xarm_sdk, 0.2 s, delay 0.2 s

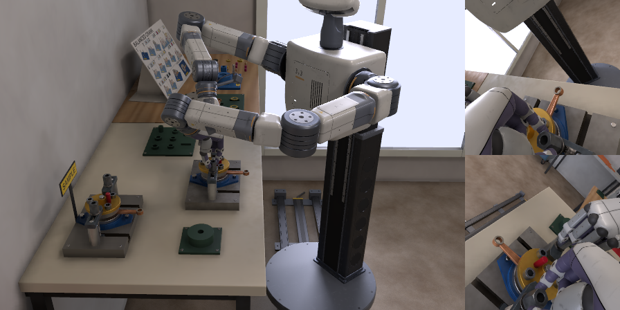R 417 -112 130, 0 0 -100, 47 88 0, 7, tips 15 31 124, 16 61 126, 6 45 63, -10 42 56, -22 42 51. L 501 -6 129, 0 0 -100, 98 21 0, 6, tips 15 -33 124, 16 -64 125, 6 -45 63, -10 -41 57, -22 -41 51. Camera 1179 1046 842, -51 -71 -48, -81 59 -1
right.set_servo_cartesian([417.3, -112.3, 129.6, -180.0, -0.2, 151.9])
right.set_gripper_position(66)
right.move_thumb(15.2, 30.7, 124.3)
right.move_index(16.2, 61.4, 125.8)
right.move_middle(6.5, 44.8, 63.4)
right.move_ring(-10.2, 41.6, 56.0)
right.move_little(-21.8, 41.7, 51.0)
left.set_servo_cartesian([500.5, -5.8, 129.4, -180.0, 0.0, 102.0])
left.set_gripper_position(52)
left.move_thumb(14.6, -33.4, 124.1)
left.move_index(16.1, -64.0, 125.1)
left.move_middle(6.3, -44.5, 62.8)
left.move_ring(-10.1, -41.4, 56.8)
left.move_little(-21.6, -41.5, 51.5)

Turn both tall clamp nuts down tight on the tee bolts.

right.set_servo_cartesian([417.3, -112.2, 129.6, -180.1, -0.2, 155.4])
right.set_gripper_position(98)
right.move_thumb(15.1, 27.3, 124.4)
right.move_index(16.2, 65.0, 126.1)
right.move_middle(6.5, 44.8, 64.1)
right.move_ring(-10.2, 40.9, 55.9)
right.move_little(-21.3, 41.5, 51.2)
left.set_servo_cartesian([499.6, -5.4, 129.4, -180.0, 0.0, 105.4])
left.set_gripper_position(81)
left.move_thumb(14.6, -29.8, 124.2)
left.move_index(16.1, -67.5, 125.4)
left.move_middle(6.3, -43.6, 63.7)
left.move_ring(-9.1, -41.4, 56.8)
left.move_little(-21.1, -41.1, 51.6)
